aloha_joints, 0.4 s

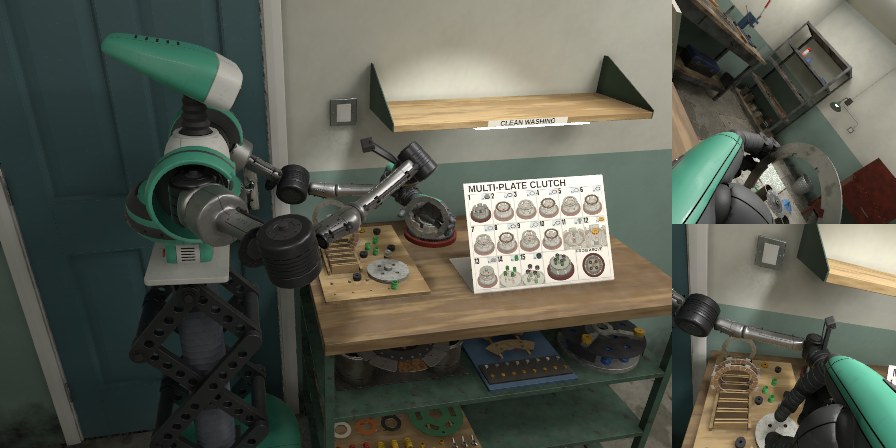R joints 91 61 -75 100 133 -70 -24, 425 -126 314, -32 32 -89, 39 90 18, 3, tips 15 34 125, 16 60 125, 6 43 74, -10 40 66, -21 39 59. L joints 51 10 -31 53 116 -65 5, 574 -50 218, -49 -87 -1, -87 49 1, 96, tips 15 18 119, 22 -114 121, 4 -110 123, -12 -107 122, -28 -103 103. Torso joints 315. Base. Camera 143 -1204 801, 15 88 -44, 99 -17 0
[0.899, 0.172, -0.540, 0.919, 2.024, -1.135, 0.080, 1.00, 0.015, 0.018, 0.119, 0.022, -0.114, 0.121, 0.004, -0.110, 0.123, -0.012, -0.107, 0.122, -0.028, -0.103, 0.103, 1.585, 1.067, -1.304, 1.746, 2.329, -1.230, -0.418, 0.03, 0.015, 0.034, 0.125, 0.016, 0.060, 0.125, 0.006, 0.043, 0.074, -0.010, 0.040, 0.066, -0.021, 0.039, 0.059, 0.315, 0.000, 0.000, 0.000]

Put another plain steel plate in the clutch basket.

[1.058, 0.260, -0.822, 0.910, 1.736, -1.065, 0.355, 1.00, 0.014, 0.014, 0.121, 0.021, -0.108, 0.122, 0.004, -0.107, 0.124, -0.011, -0.102, 0.123, -0.028, -0.104, 0.102, 1.507, 0.877, -1.384, 1.767, 2.295, -1.153, -0.516, 0.03, 0.015, 0.034, 0.124, 0.016, 0.060, 0.125, 0.006, 0.043, 0.074, -0.010, 0.040, 0.066, -0.021, 0.039, 0.059, 0.314, 0.000, 0.000, 0.000]
